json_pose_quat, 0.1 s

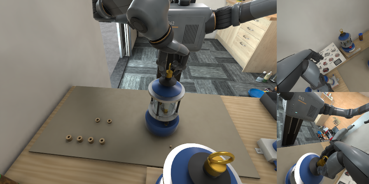R 549 -108 302, 1 0 -100, -55 84 0, 23, tips 17 28 123, 25 68 124, 6 68 124, -13 40 66. L 542 200 500, -1 0 -100, -100 0 1, 96, tips 17 13 122, 29 -106 123, 6 -107 125, -18 -107 121. Base. Camera 952 -176 562, -75 -7 -66, -8 100 -2
{"right": {"position": [0.549, -0.108, 0.302], "rotation": [0.005, -0.286, 0.958, -0.001], "gripper": 0.023, "thumb": [0.017, 0.028, 0.123], "index": [0.025, 0.068, 0.124], "middle": [0.006, 0.068, 0.124], "ring": [-0.013, 0.040, 0.066]}, "left": {"position": [0.542, 0.200, 0.500], "rotation": [0.002, 0.707, -0.707, -0.003], "gripper": 0.096, "thumb": [0.017, 0.013, 0.122], "index": [0.029, -0.106, 0.123], "middle": [0.006, -0.107, 0.125], "ring": [-0.018, -0.107, 0.121]}, "base": [0.000, 0.000, 0.000]}

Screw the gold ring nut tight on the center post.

{"right": {"position": [0.548, -0.108, 0.302], "rotation": [0.002, -0.302, 0.953, -0.004], "gripper": 0.013, "thumb": [0.018, 0.039, 0.120], "index": [0.025, 0.064, 0.123], "middle": [0.006, 0.064, 0.122], "ring": [-0.013, 0.040, 0.063]}, "left": {"position": [0.541, 0.199, 0.500]}, "base": [0.000, 0.000, -0.001]}
